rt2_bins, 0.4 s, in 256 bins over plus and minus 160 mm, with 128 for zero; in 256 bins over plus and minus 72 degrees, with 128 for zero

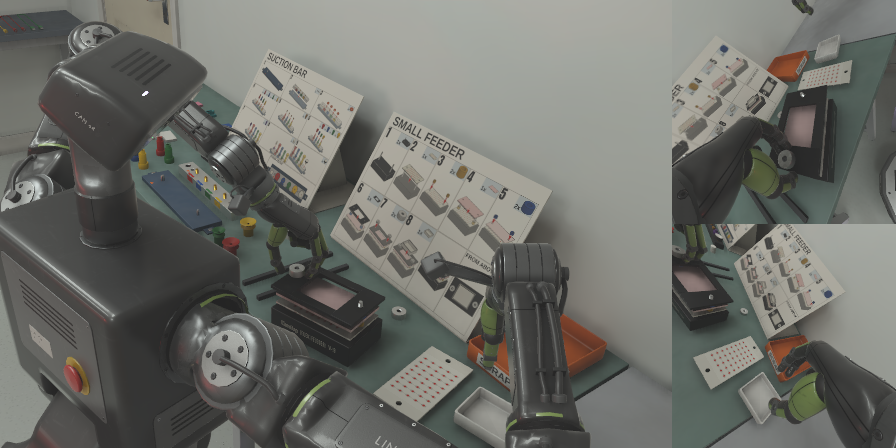R 381 -327 963, 1 1 -100, 90 43 1, 40, tips 15 19 124, 23 74 125, 6 74 125, -10 40 66, -21 40 59. L 382 53 909, 0 1 -100, -68 73 1, 33, tips 14 -23 124, 24 -71 126, 7 -71 125, -10 -39 64, -21 -39 58. Base. Camera -315 -624 1563, 66 56 -50, 67 -74 5

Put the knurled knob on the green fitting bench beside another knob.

0 128 128 128 128 128 128 148 128 128 128 128 128 128 128 128 128 128 128 128 128 128 128 128 128 128 129 128 82 167 128 128 128 128 128 128 128 128 128 128 127 129 128 128 129 128 128 128
